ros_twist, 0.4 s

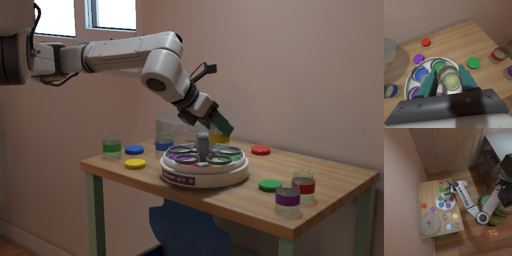R 820 -147 142, 71 -22 -67, -29 -96 0, 51. Camera -212 -854 469, 77 59 -25, 61 -79 0

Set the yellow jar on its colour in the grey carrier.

twist: {linear: {x: 0.000, y: -0.002, z: -0.076}, angular: {x: 0.00, y: 0.00, z: 0.00}}
gripper: {position: 0.040}
